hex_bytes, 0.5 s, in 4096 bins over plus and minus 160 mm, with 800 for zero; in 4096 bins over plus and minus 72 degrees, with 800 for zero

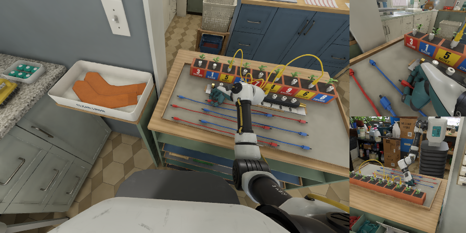R 186 622 480, -55 83 -8, -8 4 100, 4, tips 18 33 107, 18 60 108, 7 43 73, -10 40 64, -21 39 59. Base. Head 3 57. Camera 631, 0 85 53, 100 0 0

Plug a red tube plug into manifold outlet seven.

8387FF7A7800800800FFC8018087EC8097E07E48017FD7EB8027FE7E07FC80B7EC800800800800800
